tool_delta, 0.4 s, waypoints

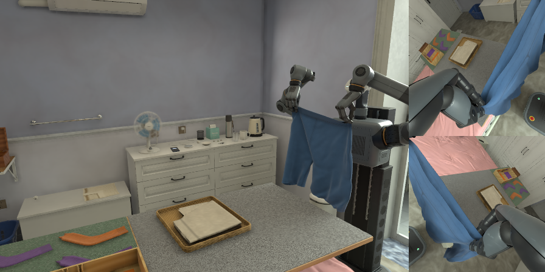R 522 224 1593, 18 96 21, -63 27 -73, 0, tips 16 37 124, 24 50 125, 6 49 125, -13 47 121. L 674 240 1295, 30 95 2, 95 -30 5, 0, tips 16 -34 122, 23 -47 124, 6 -46 124, -13 -48 121. Base. Camera 1541, -1 22 97, 100 3 0

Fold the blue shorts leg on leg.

R499519558510499495500t505536482i498478489m500488493r500500500 L498480552499500500500t504470486i499519491m500509494r500500500
